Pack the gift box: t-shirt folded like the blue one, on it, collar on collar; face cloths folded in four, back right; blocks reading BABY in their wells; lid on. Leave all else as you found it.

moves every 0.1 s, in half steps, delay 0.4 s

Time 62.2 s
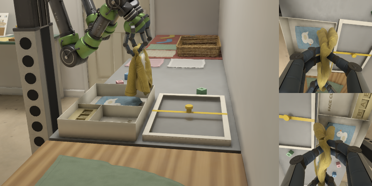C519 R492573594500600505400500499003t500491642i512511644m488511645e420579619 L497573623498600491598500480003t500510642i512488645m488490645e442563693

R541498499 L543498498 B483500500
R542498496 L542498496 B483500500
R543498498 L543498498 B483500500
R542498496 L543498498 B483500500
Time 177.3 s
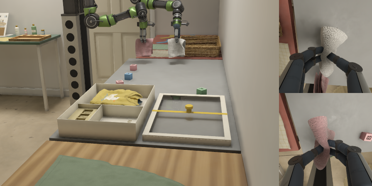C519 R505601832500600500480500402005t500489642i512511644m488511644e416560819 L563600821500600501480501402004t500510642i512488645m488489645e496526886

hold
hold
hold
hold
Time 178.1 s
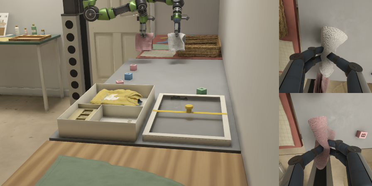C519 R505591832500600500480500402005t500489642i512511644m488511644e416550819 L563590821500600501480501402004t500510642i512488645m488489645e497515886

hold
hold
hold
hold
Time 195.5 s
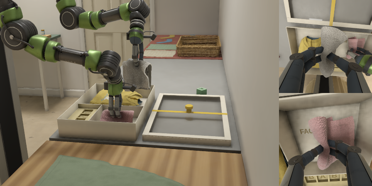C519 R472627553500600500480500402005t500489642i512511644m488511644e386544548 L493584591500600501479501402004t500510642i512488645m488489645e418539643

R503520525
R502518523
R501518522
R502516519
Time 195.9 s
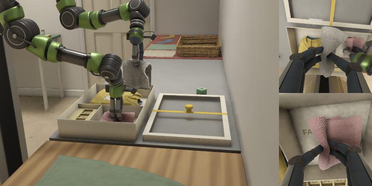C519 R473631557500600500480500402005t500489642i512511644m488511644e389543549 L493584591500600501479501402004t500510642i512488645m488489645e418539643

R501512513
R500506509
hold
hold
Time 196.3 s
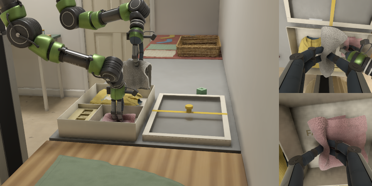C519 R473634560500600500480500402005t500489642i512511644m488511644e391542550 L493584591500600501479501402004t500510642i512488645m488489645e418539643

hold
hold
hold
hold
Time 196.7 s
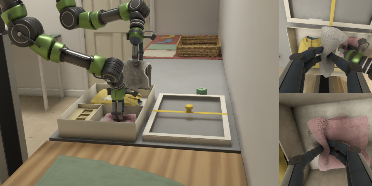C519 R474635561500600500480500402005t500489642i512511644m488511644e392542550 L493584591500600501479501402004t500510642i512488645m488489645e418539643

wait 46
R497502499t500516492i500487495m500487495
Rt500507497i500495498m500495498
Rt500495501i500505501m500505501
Rt500491503i500509502m500509502
Rt500490503i500510502m500510503
R497500497t500492503i500509503m500510503
Rt500498501i500508503m500509503
Rt500499500i500510502m500510502
Ri500509501m500510501
Ri500508501m500509501
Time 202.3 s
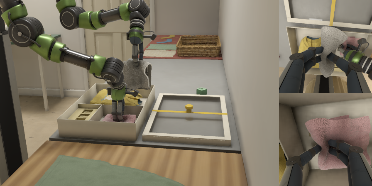C519 R474635562500600500480500402018t500480645i512516645m488515645e392542550 L493584591500600501479501402004t500510642i512488645m488489645e418539643

Ri500506501
Rt500498500i500507501m500507501
hold
R494504496t500496500i500508501m500508501
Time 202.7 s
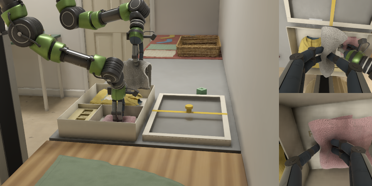C519 R474634561501600500480500402028t500477646i512522647m488522647e392542550 L493584591500600501479501402004t500510642i512488645m488489645e418539643

hold
R494502496
R495498498
R496494500t500499500
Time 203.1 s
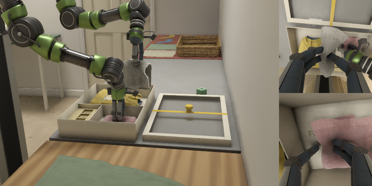C519 R474634561500600500480500402034t500475646i512526647m488527647e392542550 L493584591500600501479501402004t500510642i512488645m488489645e419539643

R496490502i500504500
R497486503i500503500m500502501
R498484505i500501500
R499480507m500499500
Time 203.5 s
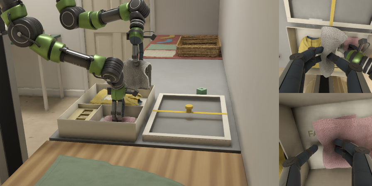C519 R474634561501600500480500402040t500473646i512529647m488530647e392542550 L493584591500600501479501402004t500510642i512488645m488489645e419539643

R500480509i500497500
R500478509m500497499
R500478509i500497499m500497499
R499474507t500499500i500498500
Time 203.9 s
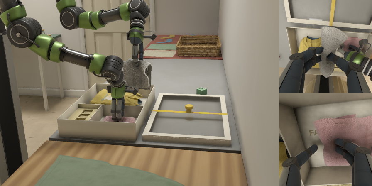C519 R474633562500600500480500402042t500472646i512532647m488532648e391542550 L493584591500600501479501402004t500510642i512488645m488489645e418539643

R498474505i500499500
R499472503t500498500i500501500m500501500
R496468495m500501500
R496460486t500497500i500502500m500502500
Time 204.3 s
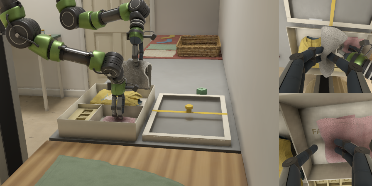C519 R474630563500600500480500402040t500472646i512529647m488529647e389543551 L493584591500600501479501402004t500510642i512488645m488489645e418539643

R495454480
R494454476t500497500i500502500m500502500
R492458473i500502500m500502500
R491462467t500498500i500503500m500503500
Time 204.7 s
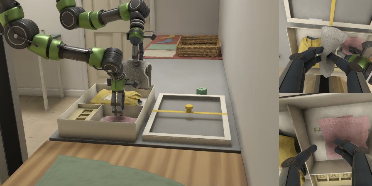C519 R474625563500600500480500402042t500470646i512529647m488529647e388543551 L493584591500600501479501402004t500510642i512488645m488489645e418539643

R490464463
R490466463
R493476475
R495486485
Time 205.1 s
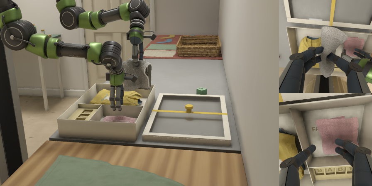C519 R473618559500600500480500402047t500467646i512531647m488531647e385544550 L493584591500600501479501402004t500510642i512488645m488489645e418539643

hold
hold
hold
R487520491495500502500
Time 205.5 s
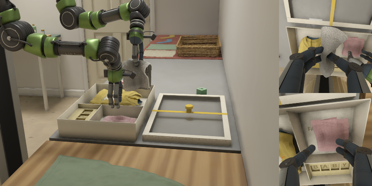C519 R472614554501600500480500402049t500467646i512533647m488533647e383545549 L493584591500600501479501402004t500510642i512488645m488489645e418539643

R478542479488500503500
R466562469484500503500
R465566467482500504500
R472560473
R483550481492500501500
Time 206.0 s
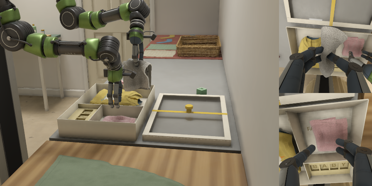C519 R472613553500600500480500402049t500467646i512533647m488533647e383545549 L493584591500600501479501402004t500510642i512488645m488489645e418539643

R491542489
R495538494
R497534497
R499530503
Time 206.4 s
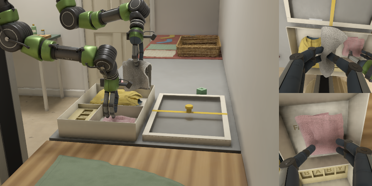C519 R468622549498600492480492402049t500467646i512533647m488533647e382545549 L493584591500600501479501402004t500510642i512488645m488489645e418539643

R499520507
R501510513
R501502517
R502500519
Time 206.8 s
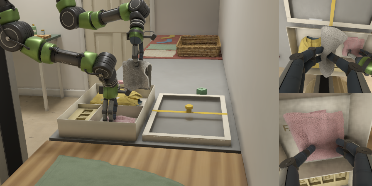C519 R466630547498599490480490403049t500467646i512533647m488533647e383545548 L493584591500600501479501402004t500510642i512488645m488489645e418539643

R502500519t500499499
R502500519
R502498519
R502498519t500498500
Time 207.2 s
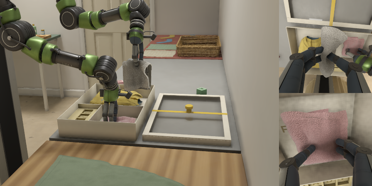C519 R467633548498599490480490403049t500467646i512533647m488533647e384545549 L493584591500600501479501402004t500510642i512488645m488489645e418539643

R502498519
R501498517
R499498513t500498501
hold
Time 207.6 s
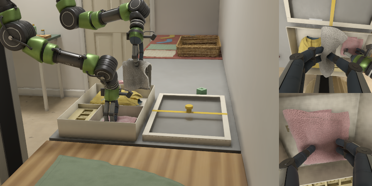C519 R467633551498599490480490403049t500467645i512533647m488533647e384545549 L493584591500600501479501402004t500510642i512488645m488489645e418539643

hold
hold
R498500501
hold
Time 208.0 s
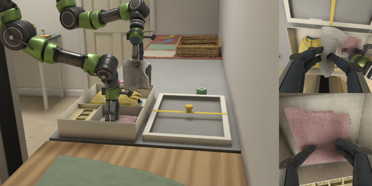C519 R468633554498599490480490403050t500466645i512533647m488533647e385544550 L493584591500600501479501402004t500510642i512488645m488489645e418539643

R498498501t500501500i500499500
R499486498502502499500i500499500m500499500
R498474496505504498500
R498466495507504497500t500501500
R499462492508508499500
R498464490508518499500
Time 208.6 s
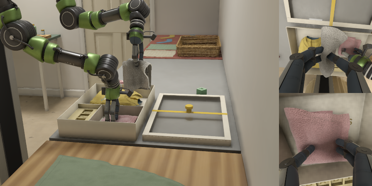C519 R468633554498599490480490403050t500465646i512532647m488533647e385544550 L493584591500600501479501402004t500510642i512488645m488489645e418539643

R498468486505532498500t500501500i500499500
R497472484505542498500m500499500
R496474482505546498500
R496474482505548498500
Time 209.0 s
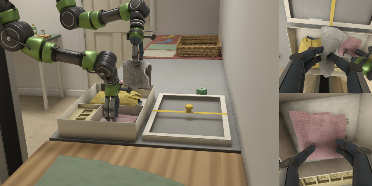C519 R468628553499600494477494403049t500466646i512532647m488532647e382545550 L493584591500600501479501402004t500510642i512488645m488489645e418539643

R497474479504548498500t500502500i500499500
R497474479503548497500t500501500
R498474481503548497500
R496484482503548497500
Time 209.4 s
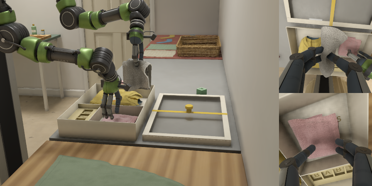C519 R468624551499600497460497408048t500467646i512531647m488532647e378546549 L493584591500600501479501402004t500510642i512488645m488489645e418539643

R496494482502548499500
R494502483500550500500
R496504482500550500500
R496506482499548498500
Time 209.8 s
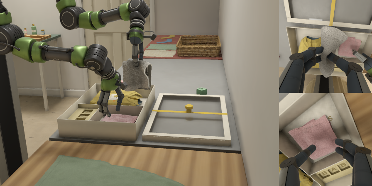C519 R467620547500600500435499424046t500468646i512531647m488532647e373548550 L493584591500600501479501402004t500510642i512488645m488489645e419539643

R494508483499548498500
R494508483499548498500
R495508485499548498500
R497514488500540500500
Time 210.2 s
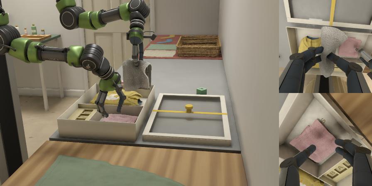C519 R467620544500600500417500443046t500468646i512531647m488532647e369548550 L493584591500600501479501402004t500510642i512488645m488489645e419539643

R496522491500530500500
R498530495500524500500
R498530495498520501500
R497522497
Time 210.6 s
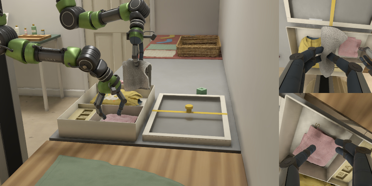C519 R467621542500600500407500463046t500468646i512531647m488532647e366549551 L493584591500600501479501402004t500510642i512488645m488489645e419539643

R497512499
hold
hold
hold
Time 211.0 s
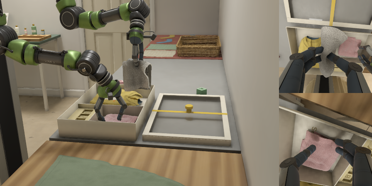C519 R466625541500600501402500478046t500468646i512531647m488532647e366549551 L493584591500600501479501402004t500510642i512488645m488489645e419539643

R499476498
R503456497
R504436494
R504430489t500497500i500504500m500503500
R502426466500498500500
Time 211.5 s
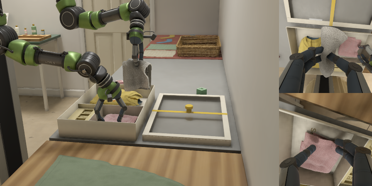C519 R466627540500600500402500481046t500468646i512531647m488532647e366549551 L493584591500600501479501402004t500510642i512488645m488489645e419539643

R503426439500496500500t500496500i500504500m500503500
R503426415500492500500t500495500i500505500m500505500
R503428404500490500500m500504500
R499444395500490500500t500494500i500506500m500506500
